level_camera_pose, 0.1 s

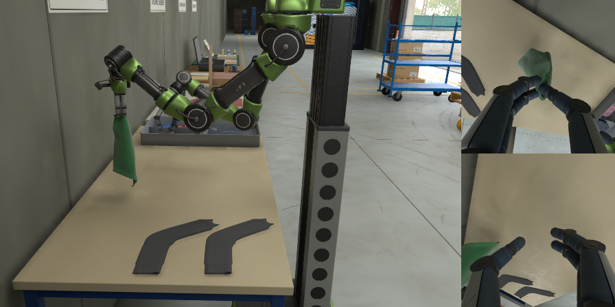R -290 516 1870, -10 98 -18, 76 19 62, 40, tips 0 -29 145, 12 28 146, -12 28 147. L -417 378 1566, -3 99 11, -33 -12 94, 0, tips 0 9 144, 12 -4 147, -12 -3 146. Base. Camera 1556, 1 32 95, 100 -2 0
R427629718490598482576519562040t500500500i500500500m500500500 L396594642497599511467488594000t500500500i500500500m500500500 B500500500

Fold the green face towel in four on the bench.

R428629717490598482576519562041t500499500i500500501 L395595637499600507482493598000t500474485i500523487m500520489
